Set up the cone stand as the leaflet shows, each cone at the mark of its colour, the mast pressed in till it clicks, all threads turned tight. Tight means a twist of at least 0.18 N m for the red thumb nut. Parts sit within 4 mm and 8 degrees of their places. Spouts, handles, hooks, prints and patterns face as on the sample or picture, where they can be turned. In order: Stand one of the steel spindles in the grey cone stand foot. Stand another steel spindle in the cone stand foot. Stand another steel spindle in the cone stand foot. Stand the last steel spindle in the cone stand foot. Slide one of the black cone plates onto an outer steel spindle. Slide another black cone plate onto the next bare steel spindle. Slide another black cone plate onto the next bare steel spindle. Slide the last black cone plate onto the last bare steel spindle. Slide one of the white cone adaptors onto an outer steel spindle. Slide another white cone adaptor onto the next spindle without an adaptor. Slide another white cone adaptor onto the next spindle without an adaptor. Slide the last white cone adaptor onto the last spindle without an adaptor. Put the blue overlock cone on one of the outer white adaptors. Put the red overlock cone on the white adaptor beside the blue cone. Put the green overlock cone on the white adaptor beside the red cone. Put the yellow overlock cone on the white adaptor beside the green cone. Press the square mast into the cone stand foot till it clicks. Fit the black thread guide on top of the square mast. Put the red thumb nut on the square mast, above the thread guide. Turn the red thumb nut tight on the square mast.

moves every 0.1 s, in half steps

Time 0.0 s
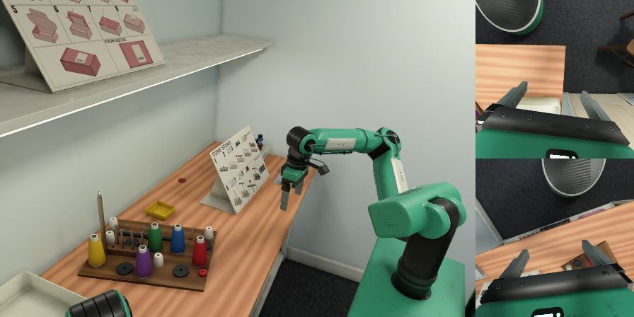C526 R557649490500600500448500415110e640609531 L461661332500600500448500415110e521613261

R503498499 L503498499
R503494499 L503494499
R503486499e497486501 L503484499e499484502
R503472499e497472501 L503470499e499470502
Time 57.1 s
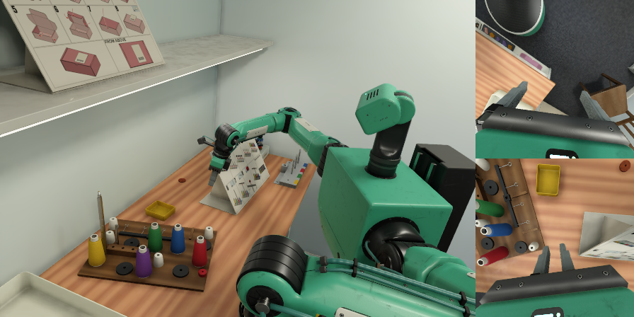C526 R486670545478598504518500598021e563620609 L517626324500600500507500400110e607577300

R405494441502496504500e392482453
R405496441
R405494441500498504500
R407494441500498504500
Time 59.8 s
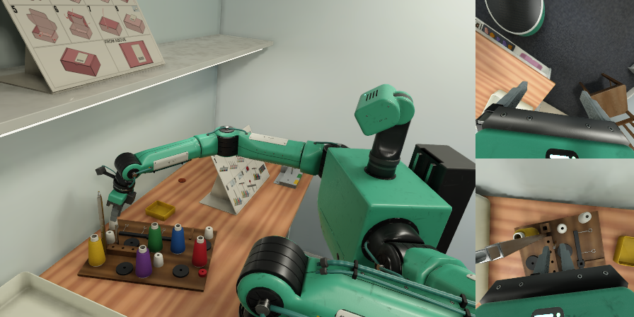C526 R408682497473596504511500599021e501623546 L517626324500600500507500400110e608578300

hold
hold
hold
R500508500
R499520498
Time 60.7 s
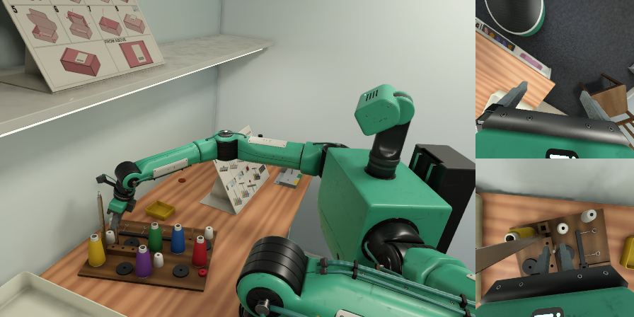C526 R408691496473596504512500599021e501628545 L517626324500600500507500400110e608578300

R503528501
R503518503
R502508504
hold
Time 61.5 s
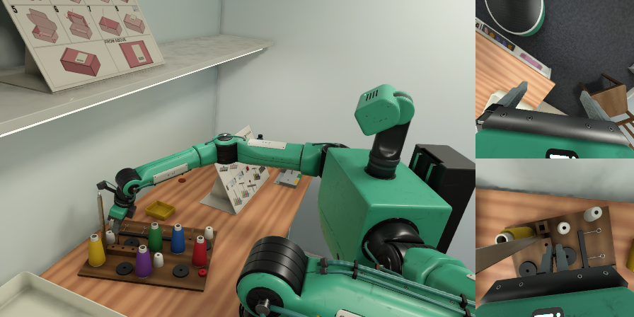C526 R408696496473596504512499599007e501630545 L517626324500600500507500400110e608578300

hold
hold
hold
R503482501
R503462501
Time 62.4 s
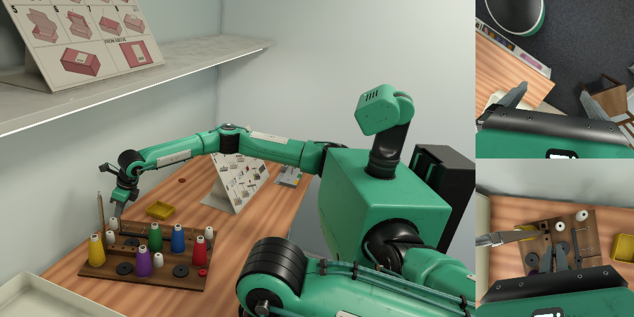C526 R412678499472596504511499599007e502622550 L517626323500600500507500400110e608578300

R582446553498498501500
R591462558497496499500
R596476560499496498500
R598484562499496498500
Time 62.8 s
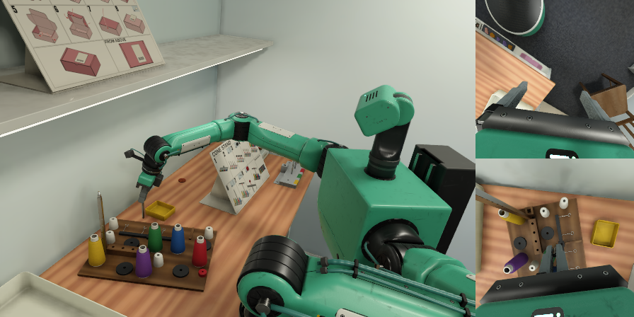C526 R428671509472596503509500600007e513617570 L518626324500600500507500400110e608578300

R598490560499494498500
R598494560
R598496562500496500500
R598496562500494500500e581502573
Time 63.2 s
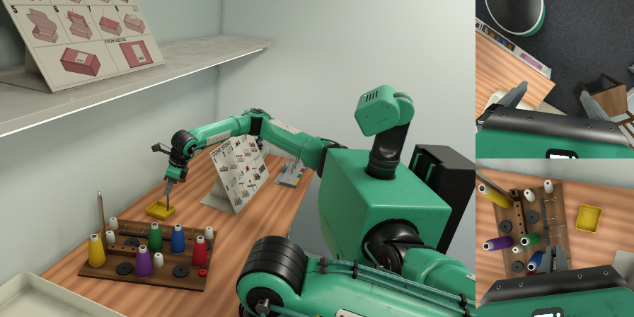C526 R448669522472596502506500600007e529617588 L517626324500600500507500400110e607578300

R598496562499494498500e585496567
R598498560499494498500
R600498561
R598496560502496499500
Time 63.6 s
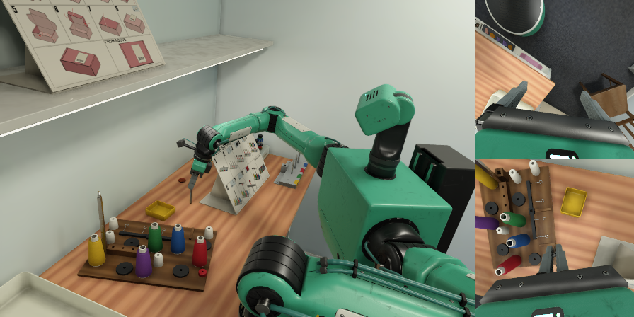C526 R471669536472596500502500600007e548618602 L517626324500600500507500400110e607578300

R598496562502494499500
R598496560499494498500
R598498560499496498500
R598498560499496498500
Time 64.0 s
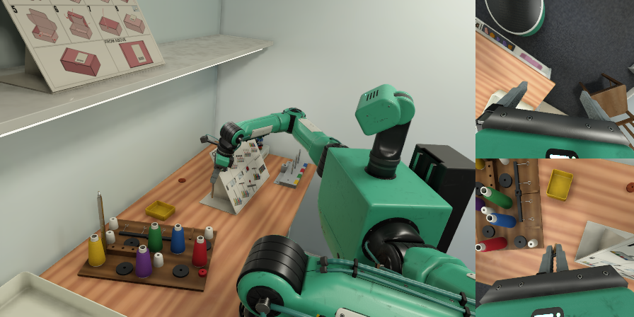C526 R489668547472596499498500600007e572621611 L518626324500600500507500400110e607578300

R598496560500494500500
R598494560500494500500
R598494560500494500500
R596496560e636524490
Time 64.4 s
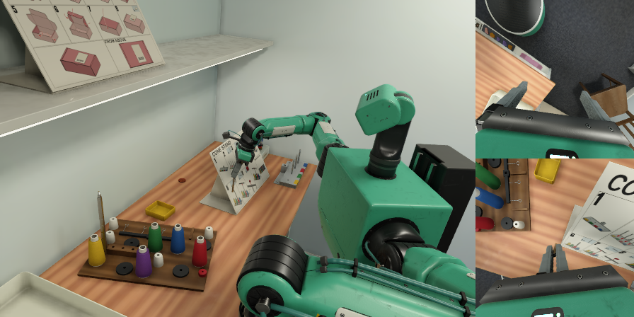C526 R512667561471596498493500600007e601624614 L518626324500600500507500400110e607578300

R594496561502496499500e633530481
R594496561501494497500e633528472
R593496564499494498500e631524460
R590494567500496500500e627524451
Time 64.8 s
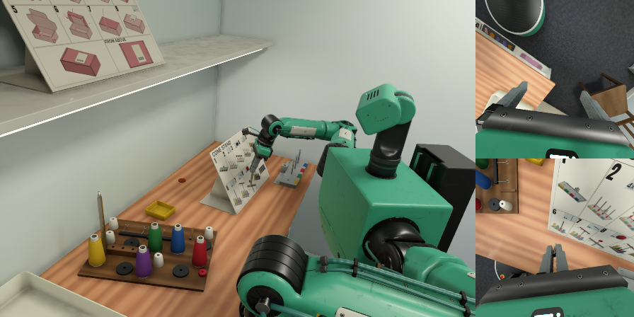C526 R531667574472596496490501599007e630630608 L517626324500600500507500400110e607577300

R589494572500496500500e619526443
R588496572502496499500e605524440
R584496574502494499500e590520440
R582496579e582516441
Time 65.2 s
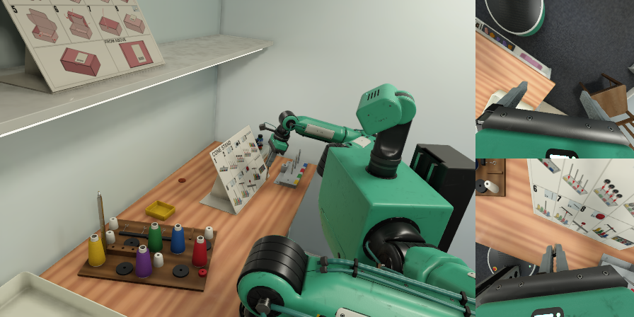C526 R549666590472596496486500599007e653635595 L518626324500600500507500400110e607577300

R579494582500496500500e564514446
R574496587500494500500e550510454
R568496589502494499500e535508464
R565496590501496497500e526506474
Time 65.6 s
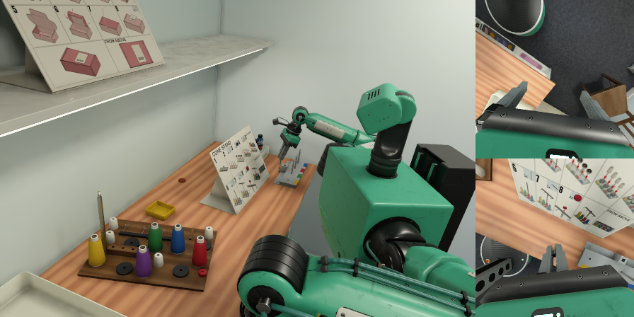C526 R563665606472596494482501598007e665638585 L518626324500600500507500400110e607577300

R560498594501496497500e516502485
R553500599500494500500e509496494
R551510600500494500500e499496503
R547520595502496499500e497504503
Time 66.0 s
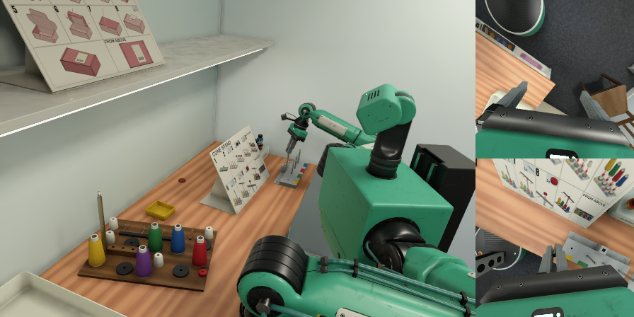C526 R575666626472596493478501598007e666638583 L518626324500600500507500400110e607578300

R539534581502498499500
R533546566502498499500
R523558547
R515566533e494522500
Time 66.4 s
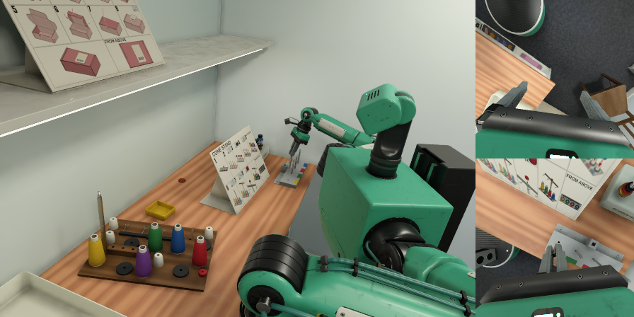C526 R582677641472596493477501597007e665640584 L518626324500600500507500400110e607577300

R510570520e498528494
R506568510e498526494
R503552503e500520494
R502534499
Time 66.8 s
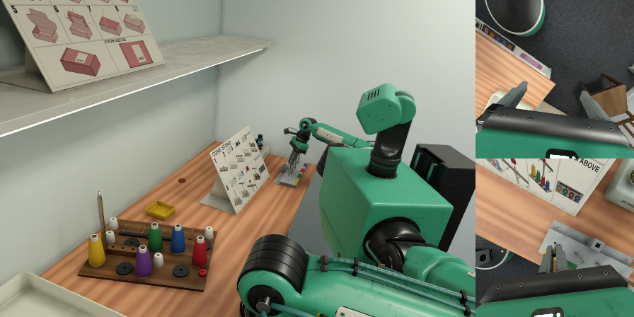C526 R583690643472596493477501597007e665645583 L518626324500600500507500400110e607577300

R502516499
R500506500
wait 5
R502500499
hold
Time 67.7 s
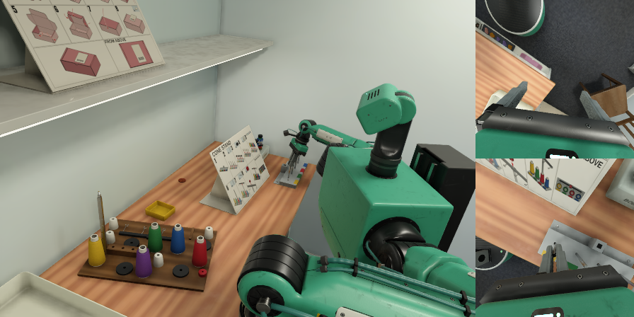C526 R583692643472596493477500597007e665646583 L518626324500600500507500400110e607577300

R501500497
R500500496
hold
hold
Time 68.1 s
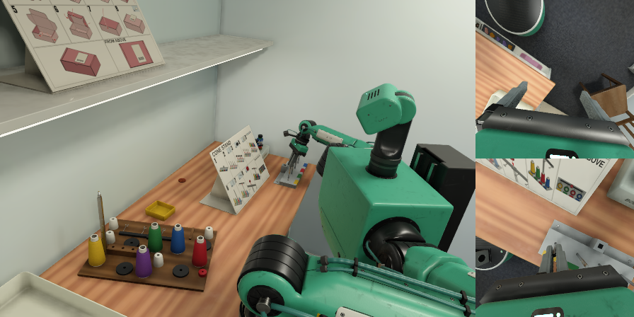C526 R583692643472596493477500597007e665646582 L518626324500600500507500400110e607577300

hold
R499502498
R500506496
R500508496
R500508496
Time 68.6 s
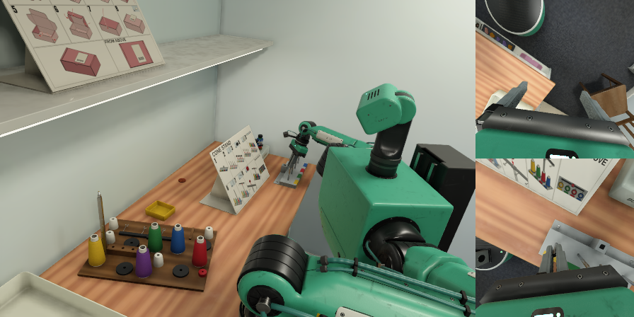C526 R583694642472596493477500597007e665646582 L518626324500600500507500400110e607577300

R499508498
R502510499
R502516499
R500526500
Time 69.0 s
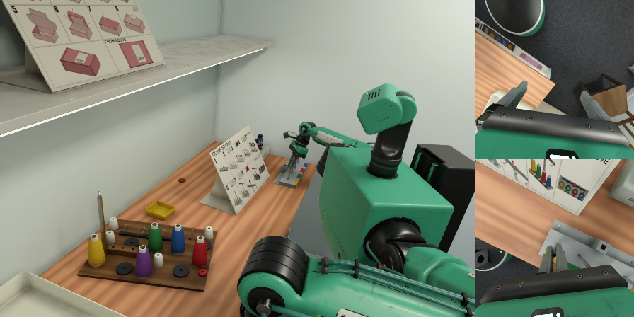C526 R583694642472596494477500597007e665646582 L518626323500600500507500400110e607577300

R500532500
R501540502e497520497
R501546502
R503548503
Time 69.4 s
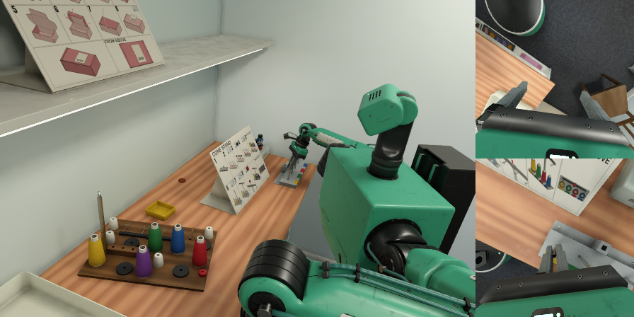C526 R583696642471596494477499597008e665648581 L518626323500600500507500400110e607577300

hold
R503534501
hold
hold
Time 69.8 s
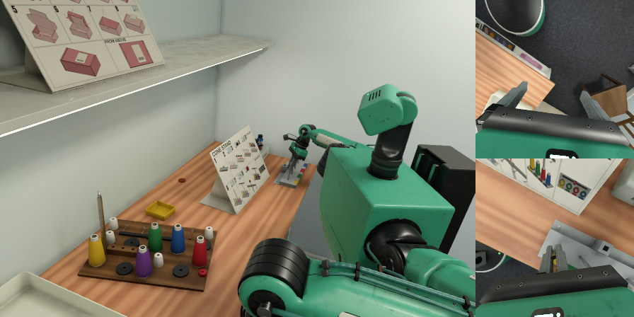C526 R583697642471596494477499597007e665648581 L518626323500600500507500400110e607577300

R503518501
R503506501
R503494501
R503484501
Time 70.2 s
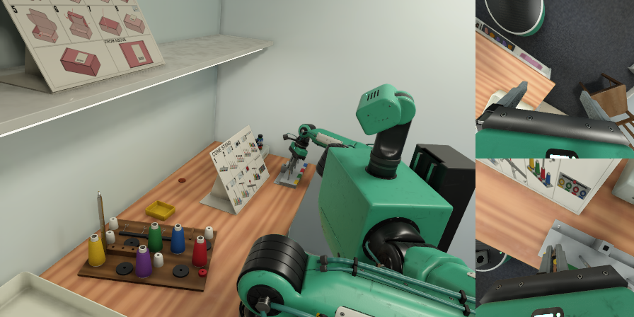C526 R583696642472596493477501597007e665647581 L518626324500600500507500400110e607577300

R500482500
hold
hold
hold
hold
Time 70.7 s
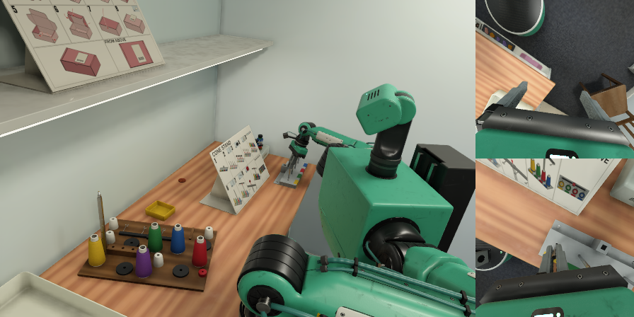C526 R583695642472596493477500597007e665646582 L518626324500600500507500400110e607577300

R503504501499500498500
R503508501
R501512502499500498500
R500512500e494510502
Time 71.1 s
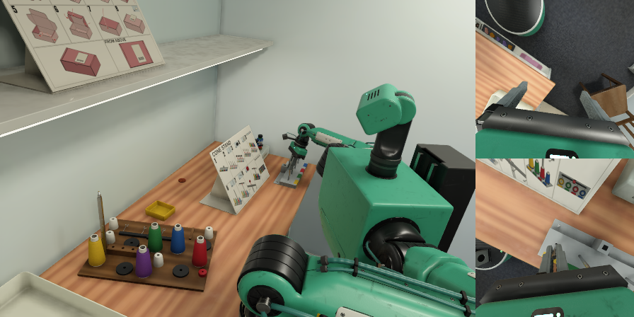C526 R583697642474596492477501597007e665646582 L518626324500600500507500400110e607577300

R502514499
R502518499
R504520498
R504524498
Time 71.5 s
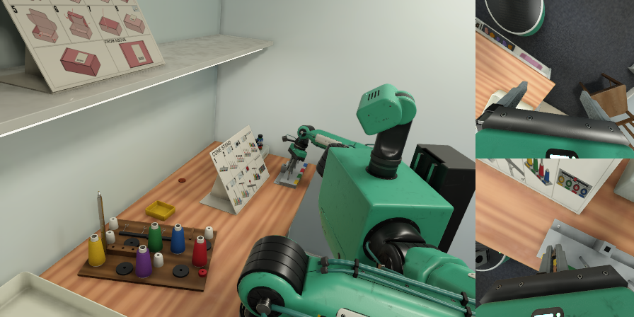C526 R583699642473596493477501597007e665648582 L518626324500600500507500400110e607577300

R504526498
R503524501
R503518501
hold
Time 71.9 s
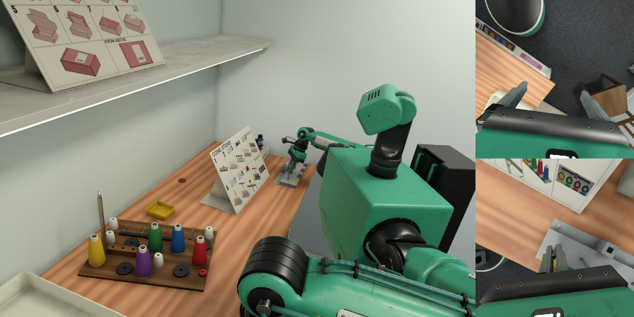C526 R583701642473596493477501597007e664648582 L518626323500600500507500400110e607577300

hold
hold
R504516498
R504518498
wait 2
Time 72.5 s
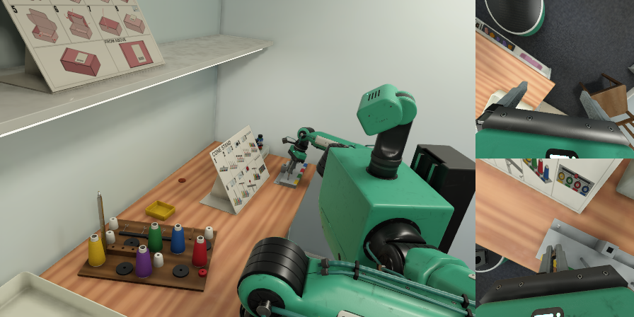C526 R583701642472596493477500597007e665649582 L518626323500600500507500400110e607577300

R503518501497500497511
hold
hold
hold
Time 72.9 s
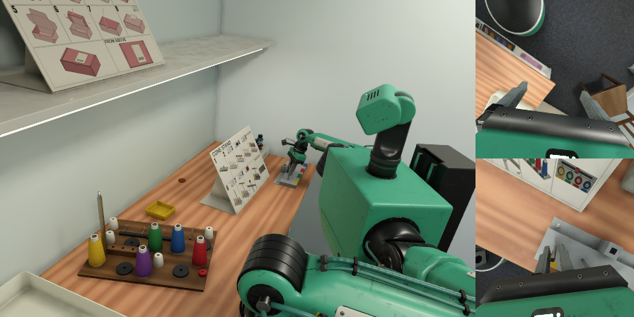C526 R583704643474596492477502597018e664649582 L518626324500600500507500400110e607578300

R501494497
R501480497e500500500
R502464499e502496499
R502436499e503480503
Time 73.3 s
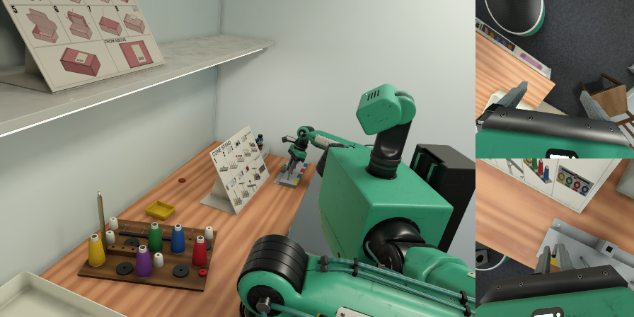C526 R583699642474596492477502597018e664649582 L518626324500600500507500400110e607577300

R498412496e505466507
R487404477e505466507
R471412456500500500503e504472505
R455434432e502482504
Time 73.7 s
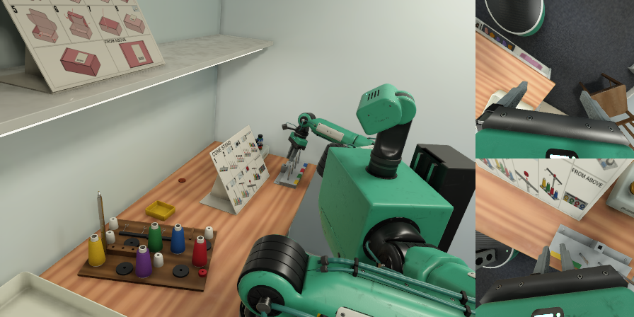C526 R579680636474596493477501597021e665642583 L518626324500600500507500400110e607577300

R444454415499500498503e495484509
R438472406500502496500e490490513
R438482406500504496503e483490518
R438488404e480494519
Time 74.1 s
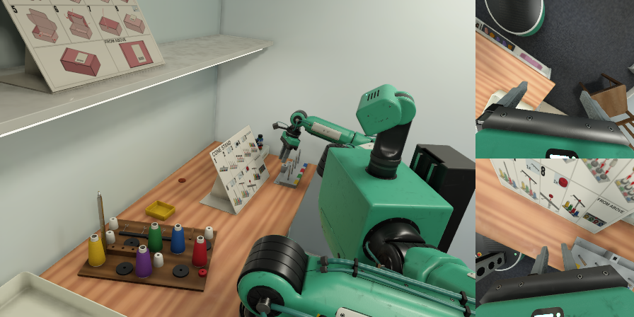C526 R567674619476597494479501598027e664639586 L518626324500600500507500400110e607578300

R438492404501502497504e472490526
R437496403500502496500e462490535
R439498404500504496503e456486540
R438496404500504496500e445486546
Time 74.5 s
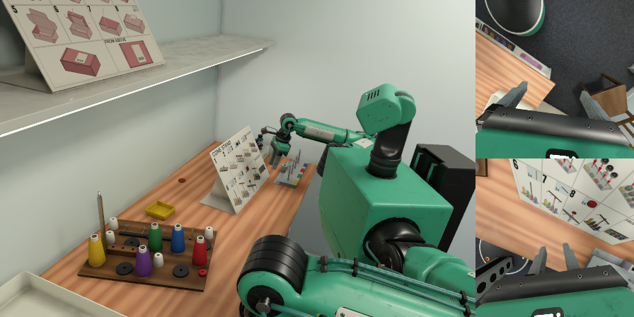C526 R553673596480598496482501598034e656637592 L518626324500600500507500400110e607577300

R438496404498502496503e428484551
R438496404498502496500e416482553
R440496406500502496504e408480555
R439496404501502497500e389478551
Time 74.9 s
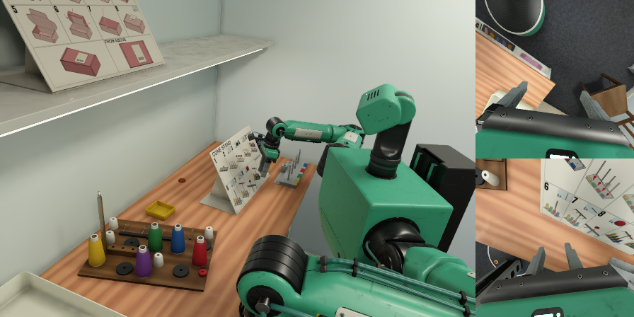C526 R539673576484599497483500599041e639633604 L518626324500600500507500400110e607577300

R439496404500504496503e380476551
R439496404498504496500e366472541
R437496403498502496504e352470534
R438496404500502496500
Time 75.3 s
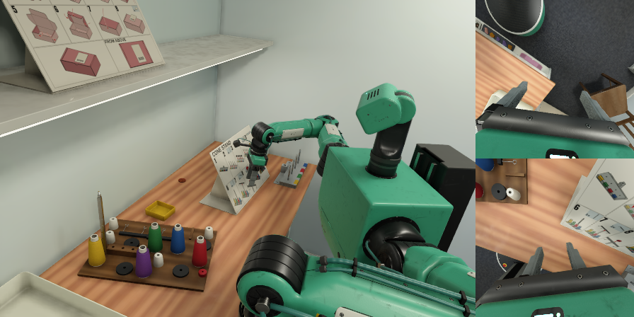C526 R525672556487599497485501599048e610627613 L517626324500600500507500400110e607577300

R440496406500504496503
R439494404500504496500
R439496404498504496503
R439496404498502496500e348470465
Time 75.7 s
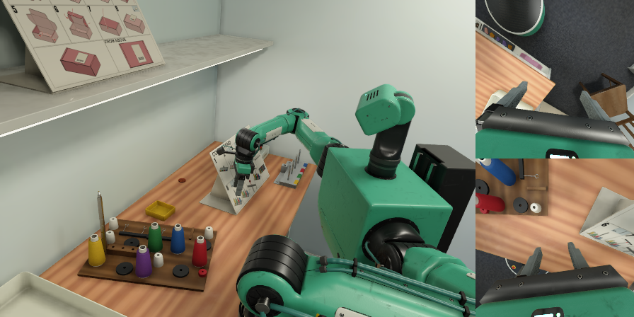C526 R512671535490600498488501599054e576621612 L517626324500600500507500400110e607578300

R440496406500502496504
R439494404500502496500
R439496404500504496503
R438496406
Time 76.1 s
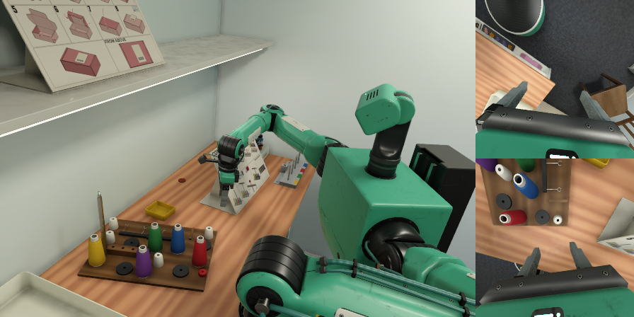C526 R498671515494600500490500600061e546616601 L517626324500600500507500400110e607578300

R438496406501502497504e389482422
R439500404500502496500e397482417
R439506404500504496503
R441516407498504496500
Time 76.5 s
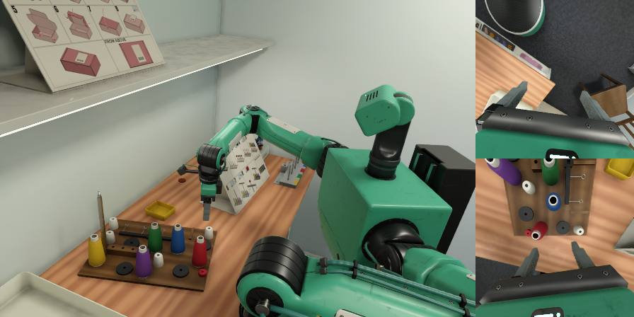C526 R485672495498600501493499600068e524613583 L517626324500600500507500400110e607578300

R442526411498502496500
R449540421499502498500
R456550434499502498500
R466558449
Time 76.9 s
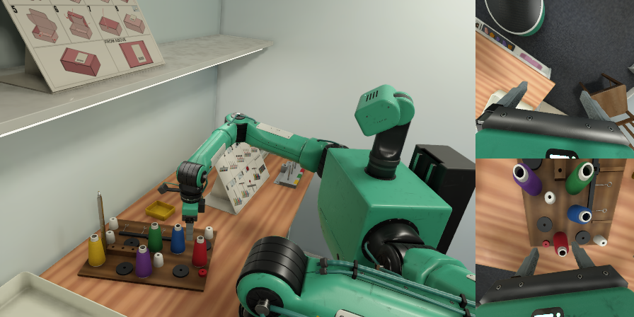C526 R475679480500600501494499600068e510616566 L517626324500600500507500400110e607578300

R473562461500500500503
R481568473e479532463
R485572480e484530472
R493576488
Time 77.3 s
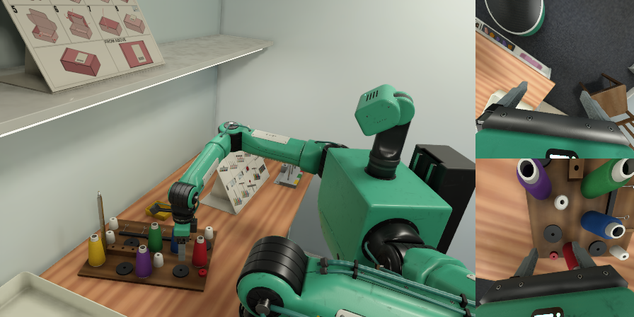C526 R470696472501600501494499600071e505623557 L518626324500600500507500400110e607578300

R495572493
R499556498
R501542502
R503520501
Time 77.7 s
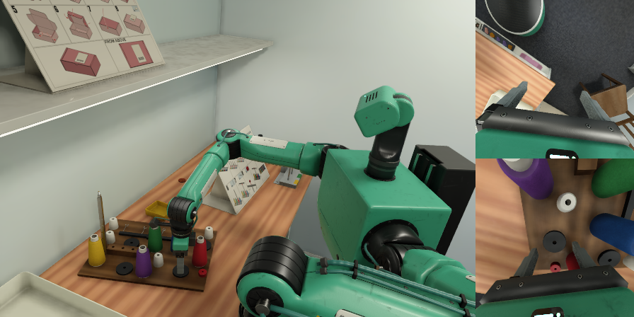C526 R470707471501600501494499600071e504630555 L517626324500600500507500400110e608578300

hold
R503500501
R501500502
hold
hold
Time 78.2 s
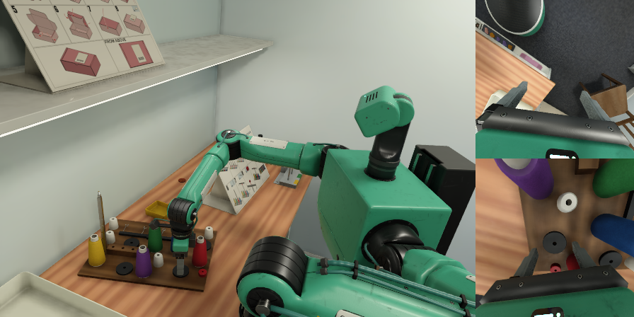C526 R470708471500600501494499600071e504630554 L517626324500600500507500400110e607578300

hold
hold
hold
R503496503
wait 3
R501506502498500501500
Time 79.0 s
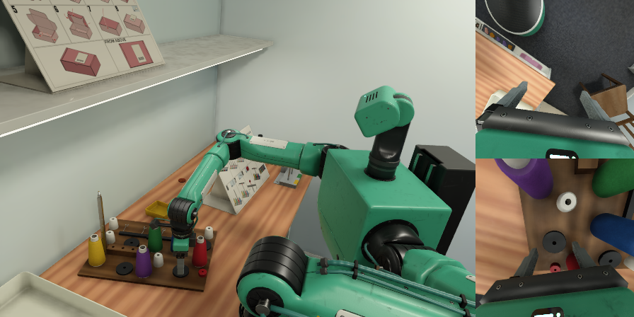C526 R470707471500600501494499600071e505630555 L517626324500600500507500400110e607578300

R499516503
R499524503
R501526502
R501522502
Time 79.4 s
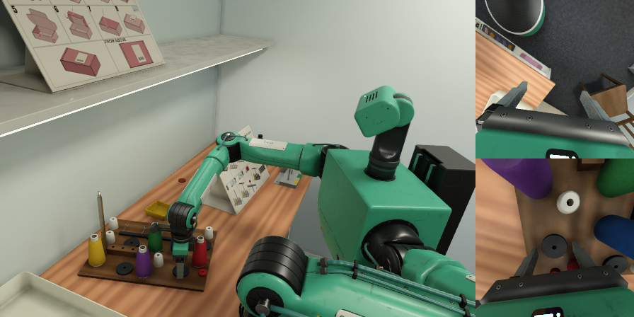C526 R469713472500600500494500600071e505633554 L517626324500600500507500400110e607578300

R501516502
hold
hold
R503498501500500500460
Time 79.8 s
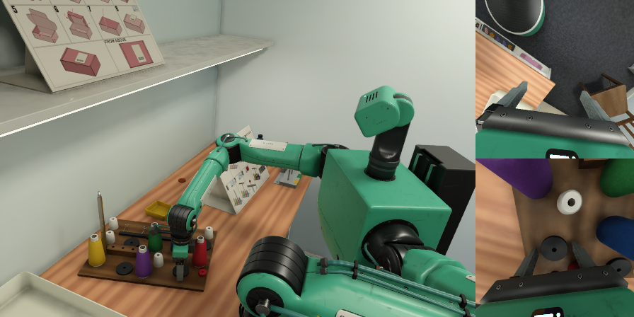C526 R469714472500600500494500600071e505634554 L517626324500600500507500400110e607578300

R503498501500500500460
R501498502498500501460
R501498502498500501490
R502498504500500500490
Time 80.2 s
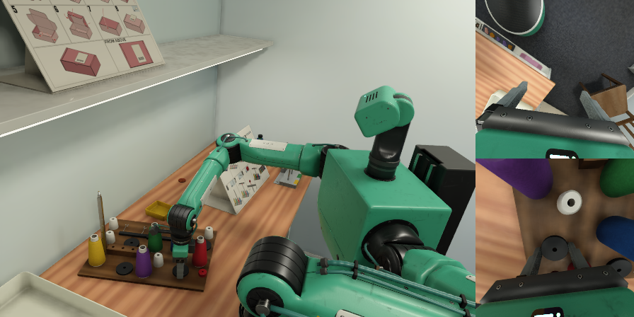C526 R469714472500600500494500600054e505634554 L517626324500600500507500400110e607578300

R503500501500500500490
hold
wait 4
R501484502
R502464504
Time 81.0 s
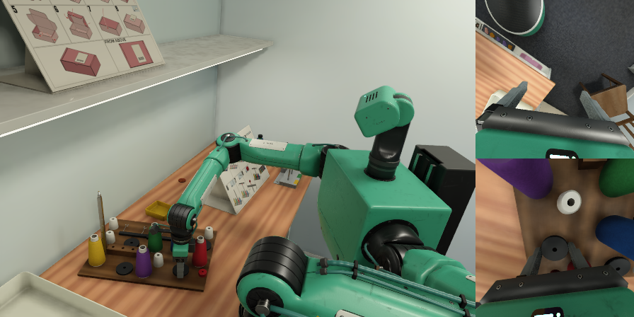C526 R469712472500600500494500600054e505634554 L517626324500600500507500400110e607578300

R502434504
R505412507
R507396512
R512392519e511444521 Le496496502
